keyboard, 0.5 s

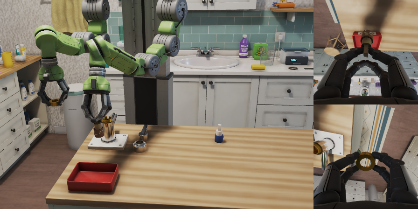R -417 434 1189, 0 100 0, -99 0 -11, 27, tips 19 -21 146, 18 21 146, -18 23 145, -18 -24 146. L -223 440 1016, -4 90 -43, 100 0 -10, 3, tips 19 10 145, 18 -9 147, -18 -5 145, -18 5 145. Base. Camera 633, -1 36 93, 100 2 0

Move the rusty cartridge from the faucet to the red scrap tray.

R> x15 middle 0 -1 0 L> a3 f38 s84 x3 index 0 -1 2 middle 0 -1 1
